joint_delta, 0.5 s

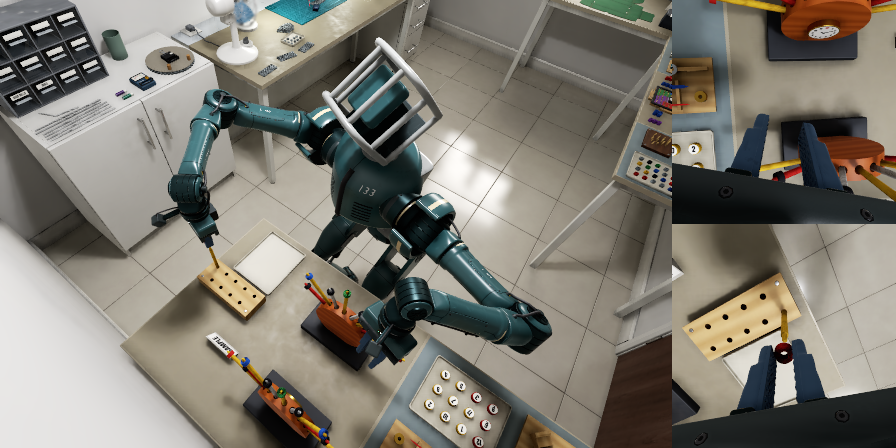R joints 115 28 -104 83 -69 91 -128, 506 -130 190, 0 -1 -100, 1 -100 1, 17. L joints 135 84 -101 121 -81 100 -143, 373 369 242, 34 0 -94, -1 -100 0, 30. Torso joints 274. Base. Camera 610 473 1036, -40 -42 -81, -78 62 7

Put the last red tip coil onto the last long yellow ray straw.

R476507492522480473511494 B500500500
